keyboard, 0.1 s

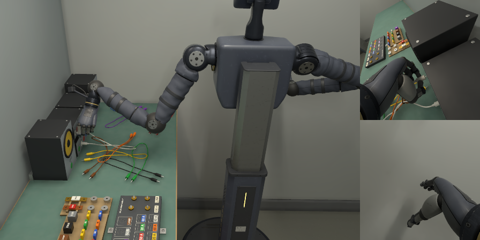R 548 726 1755, -1 71 71, -1 -71 71, 96, tips 15 -12 123, 21 106 124, 4 106 125, -13 107 122, -28 104 102. L -427 814 1321, -27 96 9, 0 -9 100, 1, tips 17 -34 106, 19 -56 108, 7 -45 62, -10 -43 56, -22 -42 51. Base. Camera 929, 1 48 88, 100 -2 0

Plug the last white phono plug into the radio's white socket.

L> a3 x1 thumb 0 -2 -1 index 1 2 -1
